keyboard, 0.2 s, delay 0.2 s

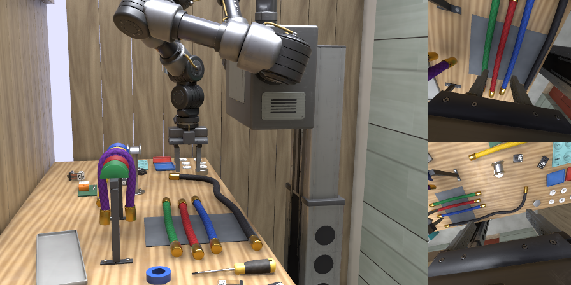R -167 53 1751, 0 100 0, -16 0 99, 110. L -75 324 1365, 0 100 0, 99 0 16, 48. Base. Camera 1317, 0 18 98, 100 -1 0

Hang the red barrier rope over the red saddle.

L> f23 w1
